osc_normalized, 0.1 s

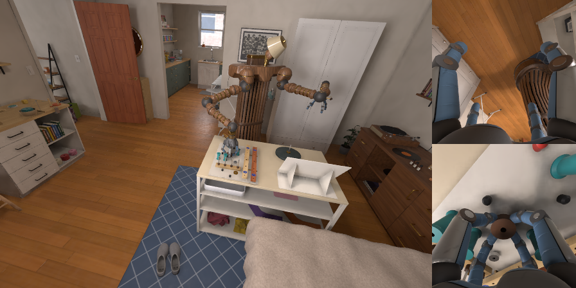R 486 -572 829, 0 0 -100, 47 88 0, 47, tips 0 -34 178, 32 0 178, 1 32 179, -34 1 178. L 249 665 1080, 0 0 -100, 95 -31 0, 195, tips 0 110 179, 110 0 179, 0 -110 179, -110 0 179. Base. Camera 1700 -1247 1790, -78 34 -53, 37 93 6

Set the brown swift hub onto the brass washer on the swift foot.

[0.000, -0.003, 0.050, 0.000, 0.000, 0.000, 0.67, 0.000, 0.000, 0.000, 0.000, 0.000, 0.000, 0.000, 0.000, 0.000, 0.000, 0.000, 0.000, 0.000, 0.000, 0.000, 0.000, 0.000, 0.000, -1.00, 0.000, 0.000, 0.000, 0.000, 0.000, 0.000, 0.000, 0.000, 0.000, 0.000, 0.000, 0.000, 0.000, 0.000, 0.000]
